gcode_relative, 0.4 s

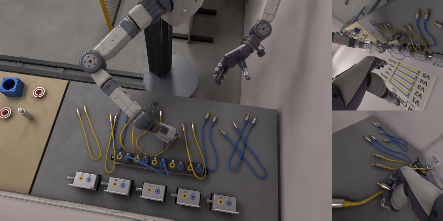R 440 -509 1, 1 7 -100, 92 39 3, 12, tips 17 28 106, 18 66 107, 6 43 74, -10 40 66, -21 39 60. L 540 -250 330, 55 -84 2, 71 48 52, 96, tips 15 12 123, 21 -106 124, 4 -106 125, -13 -107 122, -28 -104 102. Base. Camera 680 -779 1184, -27 28 -92, 74 67 -1

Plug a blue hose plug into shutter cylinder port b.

T1 G91 G1 X-0.2 Y-0.1 Z-0.4 A0.0 B0.0 C0.0 S6.6
T1 M100 (thumb) -0.1 5.2 0.0
T1 M100 (index) 0.0 -5.1 0.0
